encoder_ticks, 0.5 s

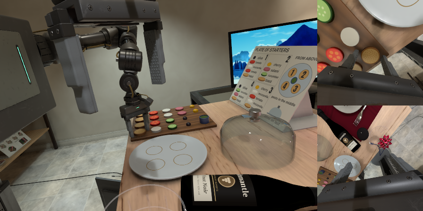R joints 137 31 -115 122 -69 34 -141, 431 -213 305, 0 0 -100, -64 -77 0, 110. L joints 98 42 -123 133 -65 -15 121, 369 284 24, 0 0 -100, -82 -58 0, 66. Torso joints 802. Base. Camera 464 -450 349, 0 95 -30, 99 -5 -15
3606,2397,743,3436,1258,2436,443,110,3158,2526,646,3561,1308,1883,3428,66,802,0,0,2048

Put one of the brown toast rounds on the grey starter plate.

3606,2396,743,3436,1258,2436,443,110,3160,2520,651,3557,1308,1895,3438,58,802,0,0,2048
